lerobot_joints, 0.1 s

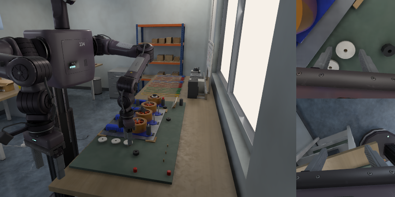R joints 117 73 -125 99 -80 6 24, 441 -424 178, 0 0 -100, -100 0 0, 84. L joints 84 12 -112 93 -67 -7 40, 411 8 41, 0 0 -100, 76 -65 0, 60. Torso joints 793. Base. Camera 920 -697 551, -46 83 -32, 88 48 -1
{"right_j1.pos": 117.3, "right_j2.pos": 73.1, "right_j3.pos": -125.1, "right_j4.pos": 99.4, "right_j5.pos": -80.0, "right_j6.pos": 5.9, "right_j7.pos": 24.4, "right_grip.pos": 77, "left_j1.pos": 84.2, "left_j2.pos": 12.1, "left_j3.pos": -111.7, "left_j4.pos": 92.8, "left_j5.pos": -67.2, "left_j6.pos": -6.7, "left_j7.pos": 40.2, "left_grip.pos": 54, "t1.pos": 793.4, "forward.pos": 0.0, "left.pos": 0.0, "turn_left.pos": 0.0}

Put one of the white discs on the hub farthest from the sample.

{"right_j1.pos": 117.3, "right_j2.pos": 73.2, "right_j3.pos": -125.1, "right_j4.pos": 99.4, "right_j5.pos": -80.0, "right_j6.pos": 5.9, "right_j7.pos": 24.4, "right_grip.pos": 77, "left_j1.pos": 83.4, "left_j2.pos": 12.0, "left_j3.pos": -112.2, "left_j4.pos": 92.0, "left_j5.pos": -66.3, "left_j6.pos": -7.4, "left_j7.pos": 39.6, "left_grip.pos": 55, "t1.pos": 793.4, "forward.pos": 0.1, "left.pos": 0.0, "turn_left.pos": 0.0}
